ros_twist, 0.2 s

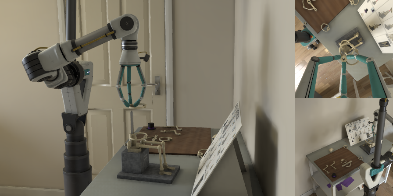R 493 -442 274, -1 0 -100, 44 -90 0, 19, tips 0 -18 199, 14 8 199, -11 7 199. Camera 897 -1583 485, -28 95 -16, 96 28 -3

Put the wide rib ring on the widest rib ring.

twist: {linear: {x: -0.002, y: 0.003, z: -0.028}, angular: {x: 0.00, y: 0.00, z: 0.00}}
gripper: {position: 0.004}
thumb: {thumb_x: 0.000, thumb_y: 0.000, thumb_z: 0.000}
index: {index_x: 0.000, index_y: 0.000, index_z: 0.000}
middle: {middle_x: 0.000, middle_y: 0.000, middle_z: 0.000}
